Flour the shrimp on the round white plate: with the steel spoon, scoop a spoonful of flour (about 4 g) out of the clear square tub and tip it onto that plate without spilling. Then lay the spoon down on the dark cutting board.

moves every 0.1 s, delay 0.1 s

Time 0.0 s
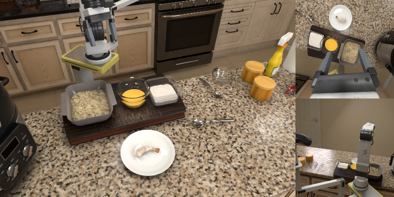C541 R470580409520592466425492434068

hold
R504502500
R509505500500498501500
R519511500501496501500
R531517500501494502500
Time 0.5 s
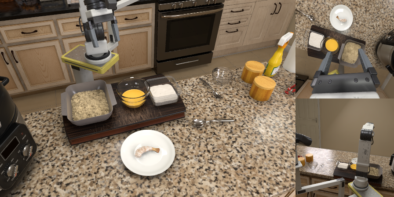C541 R471581409520592467426492433068

R542523501502492503500
R550526501502490503500
R553528501502489503500
R554529501502488503500
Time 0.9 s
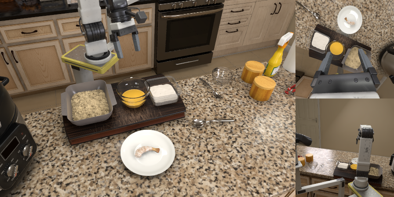C541 R488590409520594471434491425068

R554530501502487502500
R554531501502487502500
R553531501503486503500
R553531501503486503495
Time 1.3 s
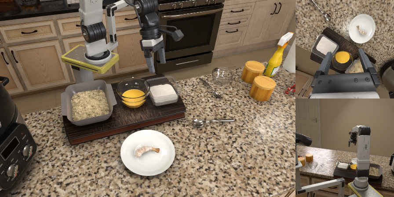C541 R514605410520596479452491413068

R552531501502486502500
R552532501502486501490
R551534501503486501500
R551535501503486501490
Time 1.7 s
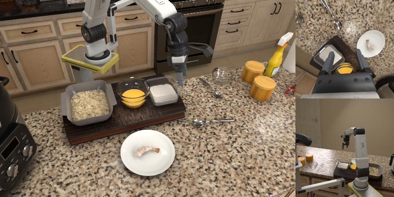C541 R534617410520597486469493405055

R550536501502486501500
R548537501502486501492
R546539501502487500500
R545542501502487500500
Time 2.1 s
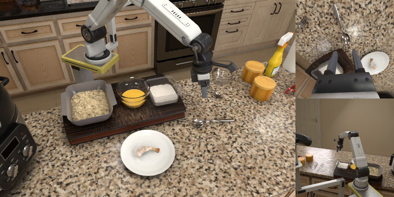C541 R558635411520598495493496400038

R541544501502488500500
R536546501502489500500
R527543500501491500500
R518536501501494499500
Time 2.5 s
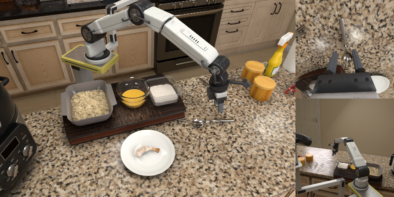C541 R575654411520598501510499400037

R510525501501497499500
R505516500
R502509500
R501505500
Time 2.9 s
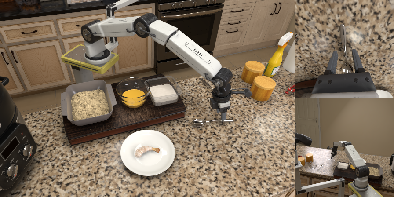C541 R579664411521598503514500401037

hold
hold
R500501499
R499505500
R499510500
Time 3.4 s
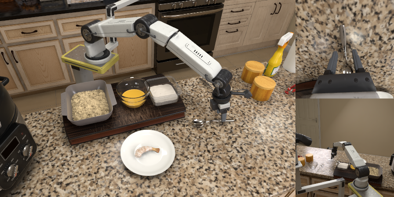C541 R579665411521598503514500401037

R499515500
R499517500499500500500
R499514500
R500509500
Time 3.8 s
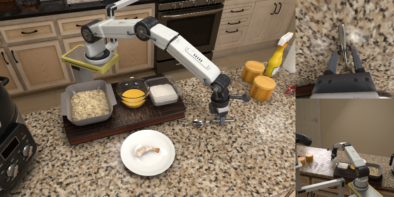C541 R579670411521598503514500401037

hold
R500502500
R500501500500500500463
hold
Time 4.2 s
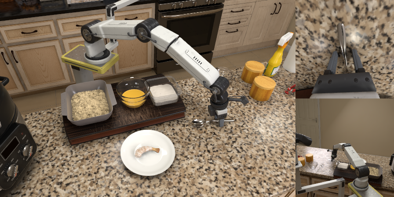C541 R579673411521598502514499401038

hold
hold
R500501500
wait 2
R500495500
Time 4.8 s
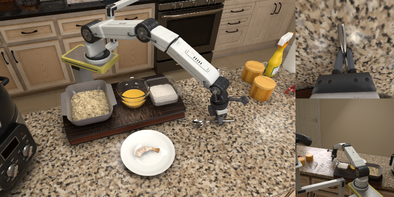C541 R579673411521598502514500401011

R499488501
R498474503501499497500
R495463506502498494500
R491456510502497491500
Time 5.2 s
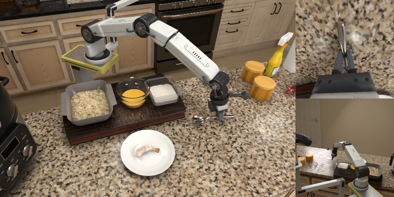C541 R578665412523597504515500401011

R487455515503497488500
R482455519503497487500
R478458522503496486500
R476462525504496486500
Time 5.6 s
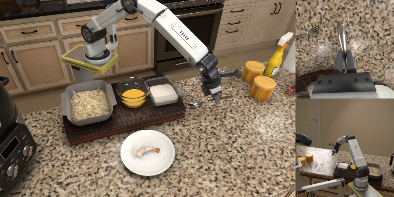C541 R571646419540591508519501402011

R473466527504496486500
R470470528504496486500
R468473530504496485500
R467478532504496486500
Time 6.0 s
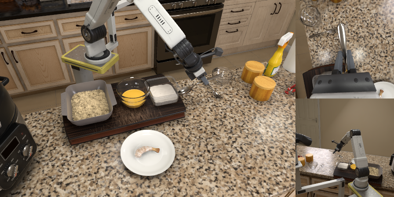C541 R559632431558580516525501403011

R467482532503496487500
R470489529502496489500
R475495524502497492500
R483500516502498495500
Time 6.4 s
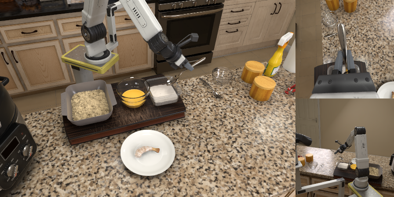C541 R547625442570568521530500404011

R490502508501499497500
R496503503
hold
hold
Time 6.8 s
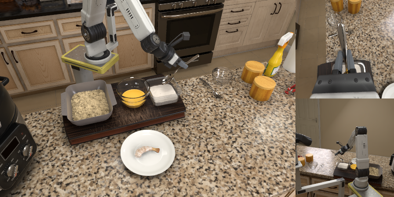C541 R542626447573564524531500405011

hold
R499505500501500499500
R498511500501500497500
R497520500501500496500
R495526499502500495500
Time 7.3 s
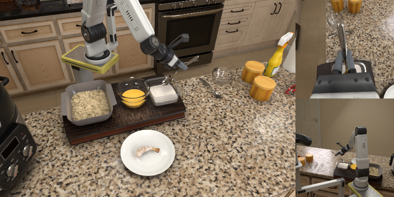C541 R542628447574562524531500405011

R494524498
R495519498500500500500
R495516499499500503500
R494514498499500504500
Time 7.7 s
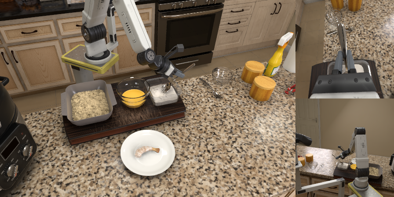C541 R540638446577559525531500405011

R492512497498500505500
R490510497498500507500
R489509497498500508500
R490507497497500509500
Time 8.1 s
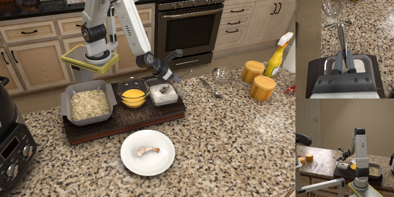C541 R536643445572565524531500405011

R495503499496500511500
R501499500496500512500
R504498501496500513500
R504499501495500513500
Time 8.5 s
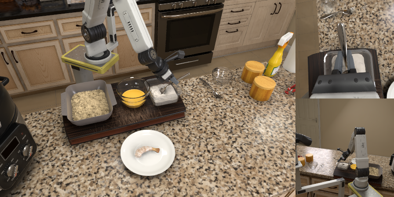C541 R534645445561577521531500405011

R503500501495500513500
R503501501496500513500
R503500501496500514500
R502499501496500514500
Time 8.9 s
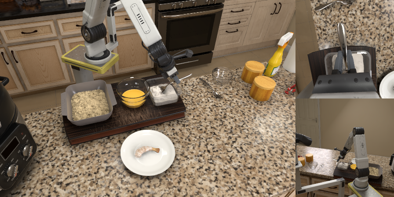C541 R536645445545588515532500405011

R501497500496500513500
R501495500496501512500
R500495500496501510500
R500495500497500508500
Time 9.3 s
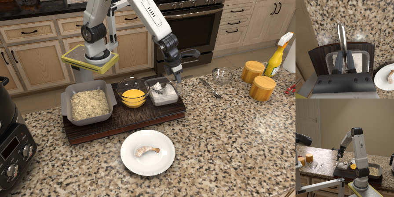C541 R537643445527596509531500405011

hold
hold
hold
hold
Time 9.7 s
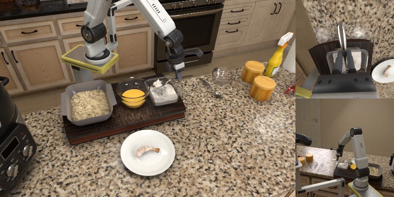C541 R537642445520598507531500405011

hold
hold
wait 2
R501498498
R502497494500500501500
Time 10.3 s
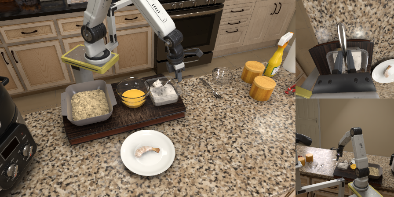C541 R537642445520598507531500405011

R503495489499500503500
R505494484498500504500
R503492476497500506500
R500492469497500507500
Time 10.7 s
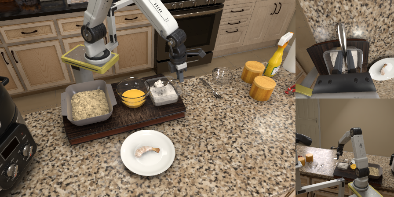C541 R538640441517598505531500405011

R497492463
R495494460499499501500
R493496458
R492499458500499501500
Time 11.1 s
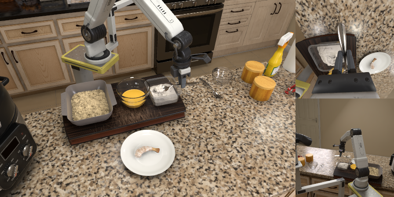C541 R537637426511599503532499405011

R490502459
R489505460500499500500
R488508460
R488510461
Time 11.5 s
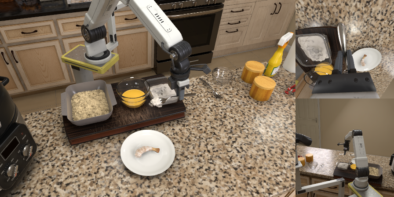C541 R533638408510599503533500406011

R488512463501500497500
R488514464502499493500
R489516468503499490500
R490517474503500490500
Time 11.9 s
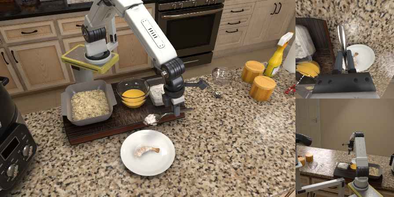C541 R528643392515599505534500406011

R493517483502500493500
R495516489501500496500
R497513494
R498508497
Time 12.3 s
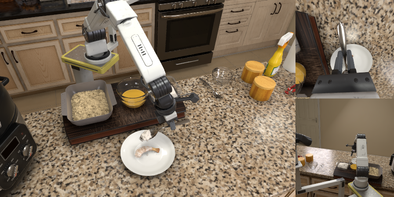C541 R525649384526596509534499406011

R499504499
hold
hold
hold
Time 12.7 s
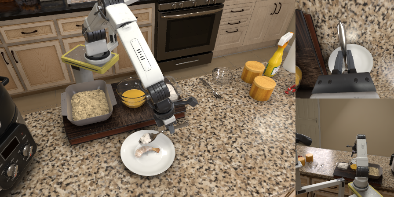C541 R524652383526596509534499406011

hold
R500497500501499497500
R499493500503499493500
R498490500505500488500
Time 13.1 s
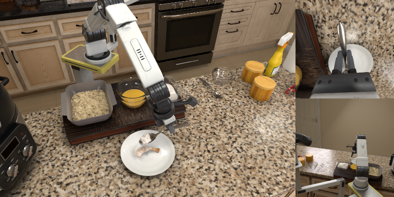C541 R524652383528596509535499406011

R498488500506500485500
R497486499506500483500
R496486499507500483500
R495486498507500483500
